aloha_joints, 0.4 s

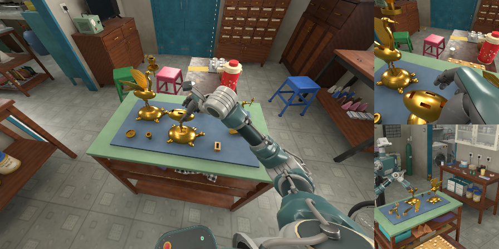R joints 36 37 -28 125 35 -85 76, 541 -78 186, 18 53 -83, 95 -31 1, 75, tips 15 2 125, 24 92 126, 7 92 126, -10 41 66, -21 39 59. Torso joints 647. Base. Camera 130 -17 586, 64 -11 -76, -18 -98 0
[0.624, 0.643, -0.490, 2.181, 0.614, -1.487, 1.329, 0.78, 0.015, 0.002, 0.125, 0.024, 0.092, 0.126, 0.007, 0.092, 0.126, -0.010, 0.041, 0.066, -0.021, 0.039, 0.059, 0.647, 0.000, 0.000, 0.000]

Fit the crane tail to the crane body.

[0.655, 0.676, -0.440, 2.204, 0.687, -1.531, 1.321, 0.78, 0.015, 0.002, 0.125, 0.024, 0.092, 0.126, 0.006, 0.092, 0.126, -0.010, 0.040, 0.066, -0.021, 0.039, 0.059, 0.647, 0.000, 0.000, 0.000]
